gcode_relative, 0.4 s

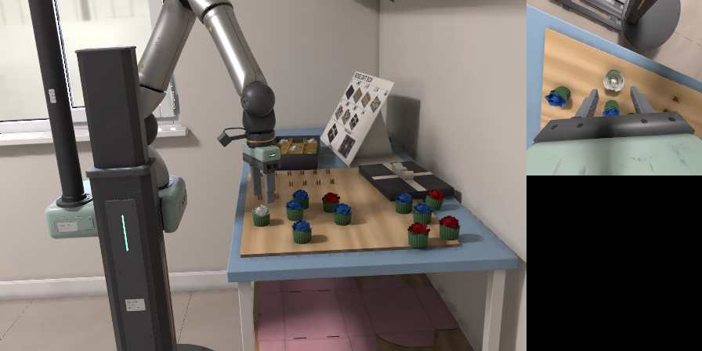R -149 -330 83, 0 0 -100, 90 44 0, 59. Camera -1297 -344 475, 96 1 -29, -1 -100 -6

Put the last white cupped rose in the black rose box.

G91 G1 X-0.9 Y-0.1 Z-7.2
